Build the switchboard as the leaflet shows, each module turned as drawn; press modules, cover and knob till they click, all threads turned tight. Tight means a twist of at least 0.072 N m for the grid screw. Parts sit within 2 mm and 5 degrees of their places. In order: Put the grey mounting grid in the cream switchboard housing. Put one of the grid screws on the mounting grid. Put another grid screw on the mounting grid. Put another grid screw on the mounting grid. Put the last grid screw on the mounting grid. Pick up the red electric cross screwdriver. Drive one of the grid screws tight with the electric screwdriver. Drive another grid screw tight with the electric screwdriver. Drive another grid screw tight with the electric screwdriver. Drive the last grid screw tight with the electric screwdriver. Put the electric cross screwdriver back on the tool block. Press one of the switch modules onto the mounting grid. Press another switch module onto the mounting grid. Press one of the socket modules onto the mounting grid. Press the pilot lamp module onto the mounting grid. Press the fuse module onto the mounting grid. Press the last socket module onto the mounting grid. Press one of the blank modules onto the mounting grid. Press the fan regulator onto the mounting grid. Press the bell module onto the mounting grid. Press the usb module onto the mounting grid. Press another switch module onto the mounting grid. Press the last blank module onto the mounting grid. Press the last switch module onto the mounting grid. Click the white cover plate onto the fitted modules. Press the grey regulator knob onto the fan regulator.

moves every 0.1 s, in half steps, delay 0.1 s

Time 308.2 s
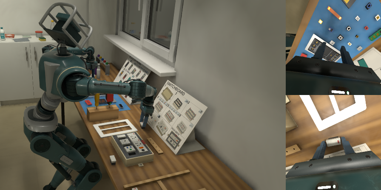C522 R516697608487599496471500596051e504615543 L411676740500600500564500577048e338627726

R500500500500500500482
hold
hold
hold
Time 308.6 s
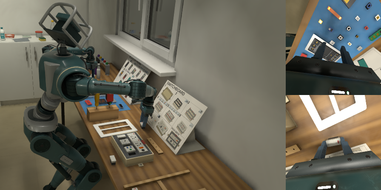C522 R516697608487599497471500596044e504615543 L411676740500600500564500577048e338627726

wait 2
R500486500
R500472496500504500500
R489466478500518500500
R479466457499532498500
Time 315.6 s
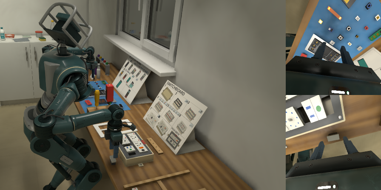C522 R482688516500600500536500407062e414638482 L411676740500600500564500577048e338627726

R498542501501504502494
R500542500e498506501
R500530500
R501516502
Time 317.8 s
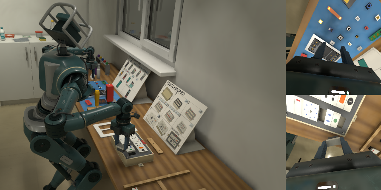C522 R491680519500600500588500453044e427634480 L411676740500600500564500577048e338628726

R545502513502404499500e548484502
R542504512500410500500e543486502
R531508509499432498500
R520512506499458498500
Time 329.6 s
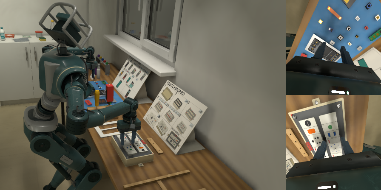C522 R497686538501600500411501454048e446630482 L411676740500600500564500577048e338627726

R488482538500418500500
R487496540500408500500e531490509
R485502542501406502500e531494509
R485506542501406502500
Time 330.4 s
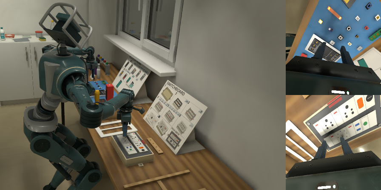C522 R491683555500600500522500403041e460624487 L411676740500600500564500577048e338628726

R486508543500406500500
R486508543501406502497
R485506542501406502500e542476531
R485506542502406499500
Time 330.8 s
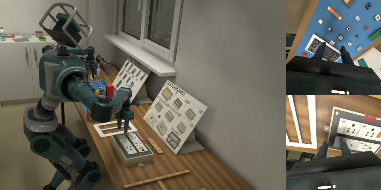C522 R488684565500600499582500442038e470620492 L411676740500600500564500577048e338628726

R487506540502406499500
R485508542501406502497
R486508543501406502500
R486508543500406500500
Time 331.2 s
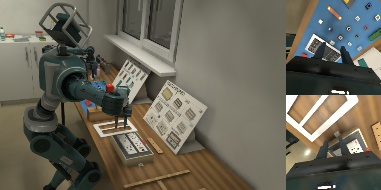C522 R484686574500600500599500512035e481615501 L411676740500600500564500577048e338628726

R485506542500406500500e542482550
R485506542501406502497e538480552
R487508540503406501500e532486553
R487508540503406501500
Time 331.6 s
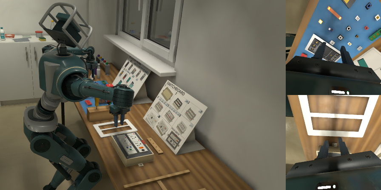C522 R481687584500600499566500575032e490611512 L411676740500600500564500577048e338627726

R485506542500406500500
R485506542500408500497
R487506540500412500500e525492553
R490506534501422502500e518490545
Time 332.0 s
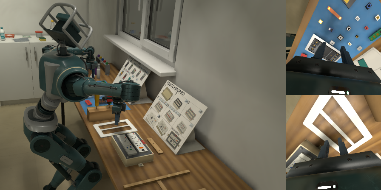C522 R478689593500600500500500600029e497610524 L411676740500600500564500577048e338628726

R492504526501440502500
R493502516500462500500
R497502507500484500500
hold
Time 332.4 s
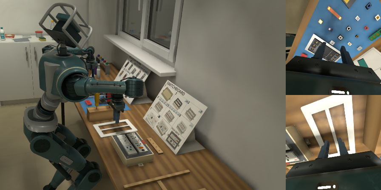C522 R476690599500600500454500589029e500609533 L411676740500600500564500577048e338628726

R500500500
hold
R500508500502500499497
R498524501502500499497
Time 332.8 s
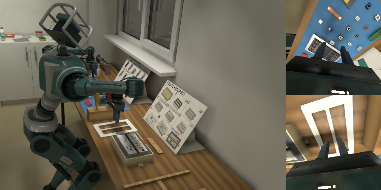C522 R476690599500600500454500589029e500609533 L411676740500600500564500577048e338628726

R496536500
R497542502
R498538501500500500496
R500528500
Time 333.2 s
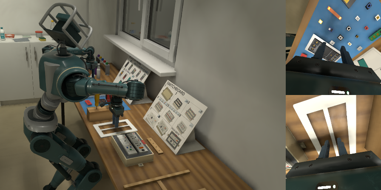C522 R475698599500600500454500589022e501613535 L411676740500600500564500577048e338628726

R500516500
hold
hold
R502500499500500500478
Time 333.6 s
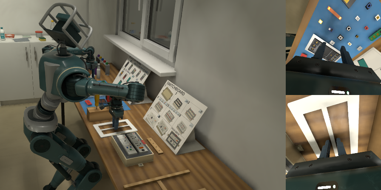C522 R475701599500600500454500589022e502615536 L411676740500600500564500577048e338628726

hold
R500500500
hold
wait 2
R500488500
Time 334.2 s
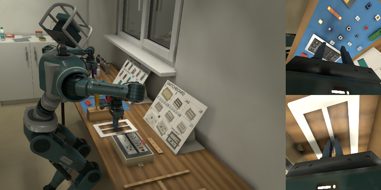C522 R475701599500600501454499589011e502615536 L411676740500600500564500577048e338628726

R501472497500502500500
R504452491500508500500e490468476
R509438483500516500500e483462464
R518442464500530500500e471472436
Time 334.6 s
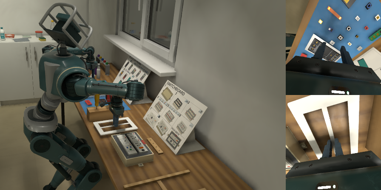C522 R476695598500600501456499590011e501612533 L411676740500600500564500577048e338628726

R525452445500546500500
R535466430498558501500
R540478420498568501500
R544488410498576501500
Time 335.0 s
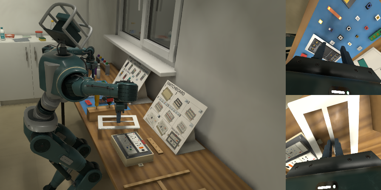C522 R481684587500600501488499599011e491609515 L411676740500600500564500577048e338628726

R547492404497580499500
R548494401497582499500
R548494401497582499500
R548496401497582499500
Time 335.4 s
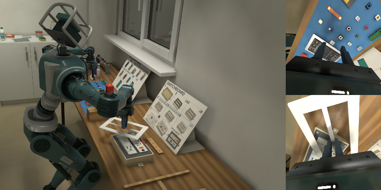C522 R491682566500600501547499588011e472618494 L411676740500600500564500577048e338628726

R548496406497578499500
R537502426498560501500
R525506452498540501500e473518490
R513504476499520498500
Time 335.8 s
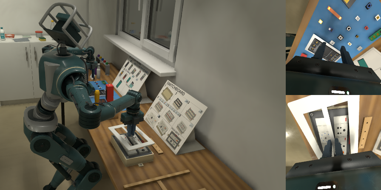C522 R501681547499600501587500550011e457625485 L411676740500600500564500577048e338628726

R505500492499506498500
hold
hold
R500512500
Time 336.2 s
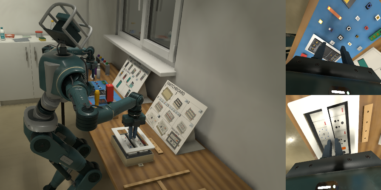C522 R502682544500600500591500542011e455627485 L411676740500600500564500577048e338627726

R500524500
R502524499
R500520500
R500516500
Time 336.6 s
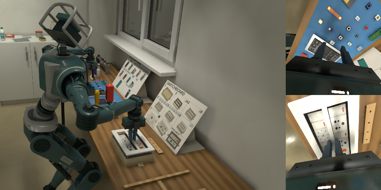C522 R503686544500600500591500542011e456626485 L411676740500600500564500577048e338627726

R500514500
hold
R500502500
hold
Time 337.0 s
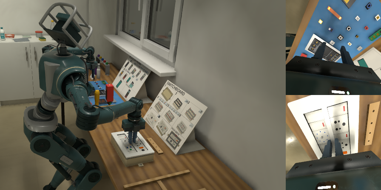C522 R503689544500600500591500542011e456626485 L411676740500600500564500577048e338627726

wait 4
R497500499499500498510
R497500499499500498505
R500500500
hold
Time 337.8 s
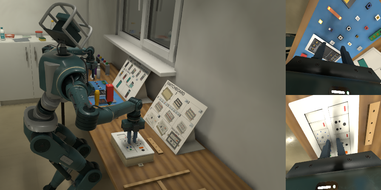C522 R502689544501600500591500542021e455626485 L411676740500600500564500577048e338627726

R500498500
R502490499
R503482501500500500540
R501486502500500500540
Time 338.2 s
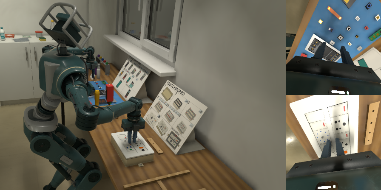C522 R502688544501600500591500542016e455626485 L411676740500600500564500577048e338627726

R500494500501500502540
R500500500501500502540
R500500500500500500540
R500500500500500500540
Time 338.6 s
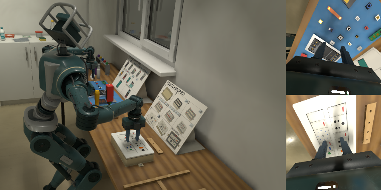C522 R503686544500600500591500542046e456626485 L411676740500600500564500577048e338627726

R500500500500502500540
R500500500500502500540
R500500500500500500537
hold
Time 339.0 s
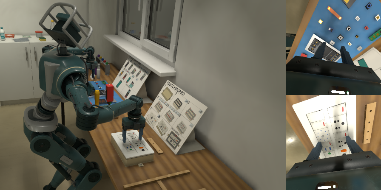C522 R503686544500600500591500541082e456626485 L411676740500600500564500577048e338627726

hold
hold
hold
hold
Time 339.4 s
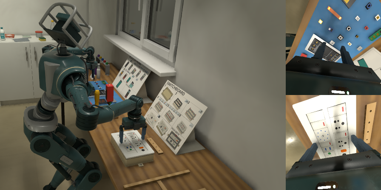C522 R503686544500600500591500541110e456626485 L411676740500600500564500577048e338627726

R500502500
R500508500
R500514500
R500518500
R500516500
